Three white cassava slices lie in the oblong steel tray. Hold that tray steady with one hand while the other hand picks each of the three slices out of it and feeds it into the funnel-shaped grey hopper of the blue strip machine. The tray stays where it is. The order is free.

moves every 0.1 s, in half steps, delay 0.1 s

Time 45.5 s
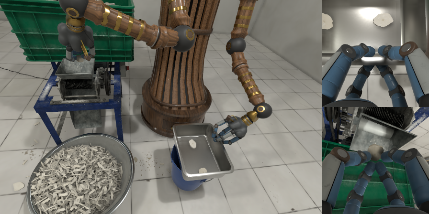C543 R411591431469581550409459509015t500475679i526503679m502509678r491498678e525563428 L603687394441580492433458561017t500521678i516502678m498485677r485497677e622587492

R451546547
R464558541
R477560530
R487552520e497514521
R494540513
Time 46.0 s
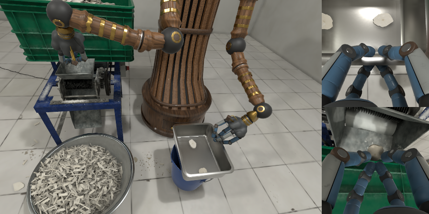C543 R401605441472581552410459516015t500475679i526503679m502509678r491498678e519568433 L603687394441580492433458561017t500521678i516502678m498485677r485497677e622587492

R497526509t500502499i497497499m498499499r501502499
R499510506t500498499i501497499m498509500r491502500
R500502502t500494500i505497500m498520501r480502501
Rt500494500i506498500m498522501r478502501
Rt500495500
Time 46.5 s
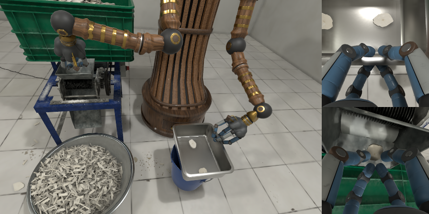C543 R400611443471581551410458516030t500471679i529500678m501520678r480499678e519569435 L603687394441580492433458561017t500521678i516502678m498485677r485498677e622587492

hold
Rt500499500
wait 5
R502498502
hold
hold
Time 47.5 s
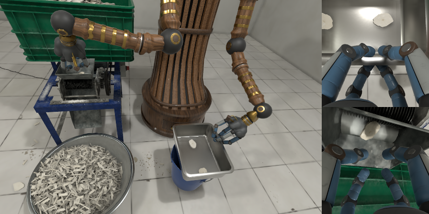C543 R400611443471581551410458516046t500467679i532500679m500532679r468500679e519569435 L603687394441580492433458561017t500521678i516502678m498485677r485498677e622587492

hold
R505474495
R510450488
R517434479
R524430474t500497500i503500500m500503500r496500500
R538442463502496500500t500491500i509500500m500509500r491500500
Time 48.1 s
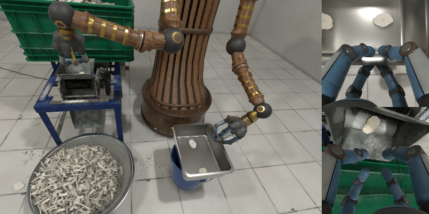C543 R403599439471581551410459516046t500467679i533500679m500532679r468500679e521565430 L603687394441580492433458561017t500521678i516502678m498485677r485498677e622587492

R549460455502490500500t500489500i511500500m500511500r489500500
R548480461500478498500
R545498468500468498500
R553512465500464498500e558516551
R565520454499464496500
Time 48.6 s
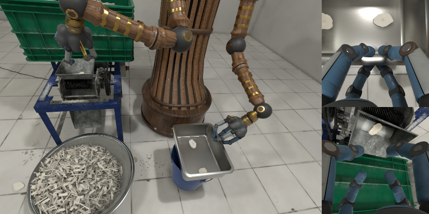C543 R415593428462581544409459497068t500456679i543500679m500543679r457500679e535567438 L603687394441580492433458561017t500521678i516502678m498485677r485497677e622587492

R573522451501464496500
R573524451501464496500
R571524451499464496500
R572524449499466496500
R572524449499464496500
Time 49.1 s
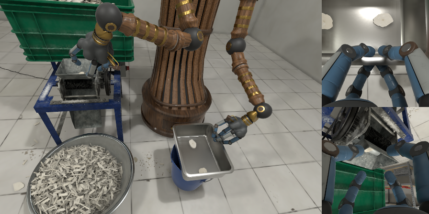C543 R435600413451582529415461465068t500456679i544500679m500544679r456500679e549570457 L603687394441580492433458561017t500521678i516502678m498485677r485497677e622587492

R571524451499464496500
R571524451499464496500
R570524449499464496500
R570524449499464496500
R571524451499464496500
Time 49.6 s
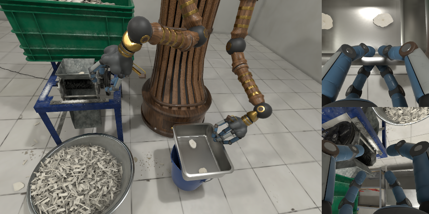C543 R455607398446583510431463437068t500456679i544500679m500544679r456500679e556571472 L603687394441580492433458561017t500521678i516502678m498485677r485497677e622587492

R571524451497464496500
R569524454499462496500
R567524456499462496500
R566524460499464494500
R565524466499464496500
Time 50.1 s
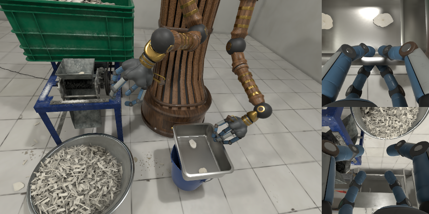C543 R475614384448585491457464417068t500456679i544500679m500544679r456500679e557573483 L603687394441580492434458561017t500521678i516502678m498485677r485497677e622587492

R564524469497462496500
R562524473497462496500
R561524477499464496500
R561524479499464496500
R560524484499462496500
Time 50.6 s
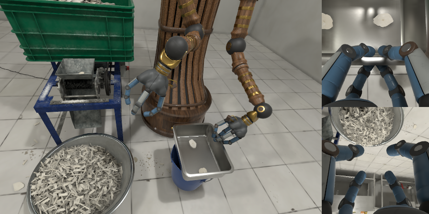C543 R493621375457586473488465407068t500456679i544500679m500544679r456500679e555575493 L603687394441580492434458561017t500521678i516502678m498485677r485497677e622587492

R569526486503462495500
R577532487508464497500
R582534492510466496500
R581534498510466496500
R580534502509464494500e506496511
